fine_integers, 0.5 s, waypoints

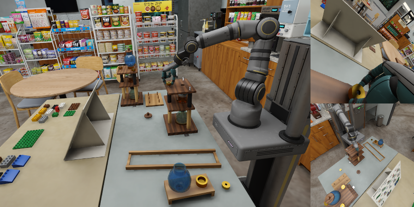R 398 -179 271, -1 0 -100, 91 -42 -1, 13, tips 13 22 105, 13 58 105, 5 37 53. Base. Camera 549 712 615, -7 -89 -46, -99 11 -5
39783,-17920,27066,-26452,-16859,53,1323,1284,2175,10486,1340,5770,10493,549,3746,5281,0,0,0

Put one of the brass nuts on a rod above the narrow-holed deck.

39793,-17885,26956,-26456,-16867,39,3003,1274,904,10396,1311,6812,10506,549,3646,5881,0,1,1
